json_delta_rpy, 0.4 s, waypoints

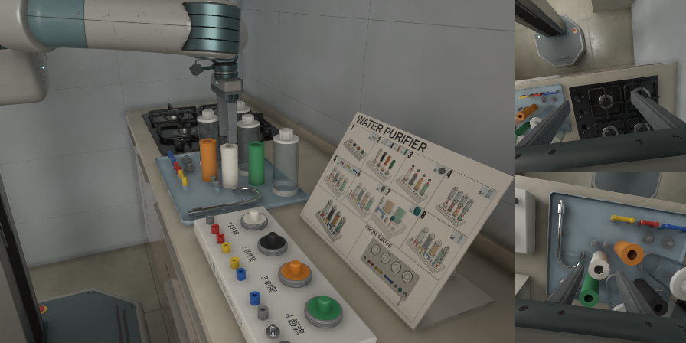R 572 -132 162, 0 0 -100, 0 100 0, 68. L 381 415 452, 0 0 -100, 0 100 0, 128. Base. Camera 239 -1180 532, 34 85 -40, 93 -38 -1

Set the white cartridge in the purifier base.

{"right": {"position": {"x": 2.0, "y": -2.8, "z": -65.4}, "rotation": {"roll": -0.2, "pitch": -0.1, "yaw": -0.5}}, "left": {"position": {"x": 0.2, "y": 0.1, "z": -0.1}, "rotation": {"roll": 0.1, "pitch": -0.1, "yaw": 0.0}}, "base": {"forward": 0.1, "left": 0.1, "turn_left": 0.0}}
